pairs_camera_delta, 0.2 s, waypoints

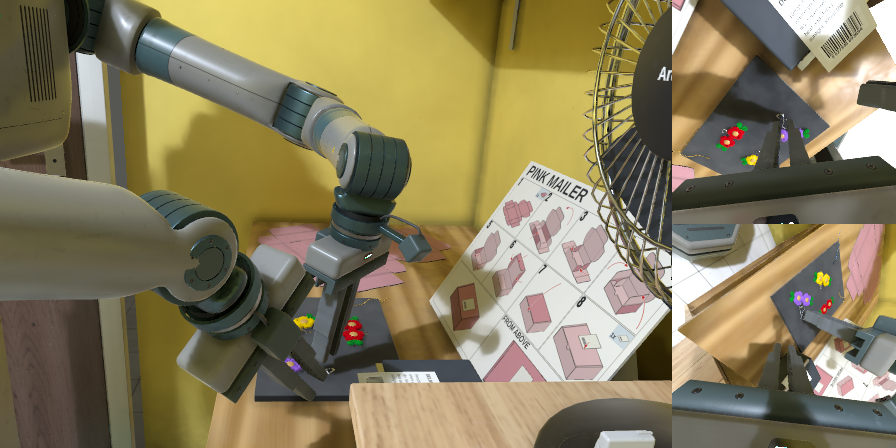R -30 168 584, 34 59 73, 52 -77 38, 13. L -14 164 717, -22 89 40, -55 22 -80, 13. Base. Camera 416, 5 -95 -30

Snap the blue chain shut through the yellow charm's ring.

R: position x=-6 y=-5 z=+27 rotation rx=-0.9 ry=+5.7 rz=+10.0 grip=+35 | L: position x=-3 y=-28 z=+34 rotation rx=-0.3 ry=+5.0 rz=+0.9
